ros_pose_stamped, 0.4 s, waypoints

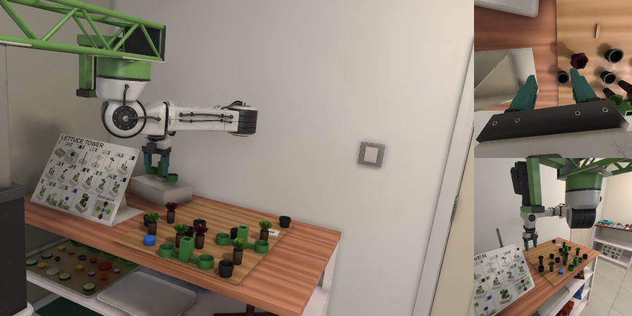R 644 111 200, 11 2 -99, 13 -99 -1, 61. Base. Camera -458 -707 570, 89 40 -21, 43 -90 10
pose: {position: {x: 0.6436, y: 0.1115, z: 0.2004}, orientation: {x: -0.996, y: -0.066, z: -0.056, w: 0.007}}
gripper: {position: 0.0609}
base: {forward: 0.0000, left: 0.0000, turn_left: 0.000}

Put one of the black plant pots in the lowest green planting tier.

pose: {position: {x: 0.5843, y: 0.0853, z: 0.1290}, orientation: {x: -0.991, y: -0.118, z: 0.061, w: -0.004}}
base: {forward: 0.0001, left: 0.0000, turn_left: 0.000}
